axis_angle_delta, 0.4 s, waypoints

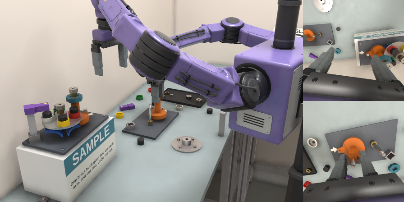R 507 59 105, 0 0 -100, -25 97 0, 35. L 451 351 324, 0 0 -100, 0 100 0, 94. Base. Camera -310 1026 653, 60 -69 -41, -75 -66 -1

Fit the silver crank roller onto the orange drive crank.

right position: 1.7 -3.9 4.8; rotation: -0.03 0.00 -1.00 7.7
left position: 0.0 0.0 0.0
base: 0.0 0.0 0.0
